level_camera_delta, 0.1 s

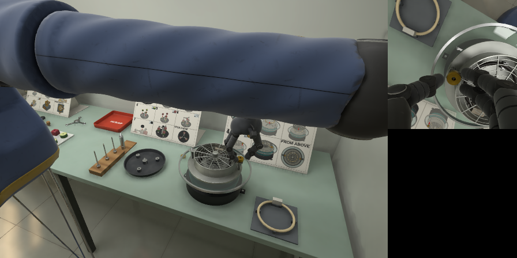R 188 533 672, -1 100 0, -100 -1 -3, 27, tips 0 -26 177, 15 24 178, -15 24 178. Base. Camera 725, 0 53 85, 100 0 0

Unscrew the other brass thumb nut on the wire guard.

R500499499500549500500t500501500i500500500m500500500 B500500500
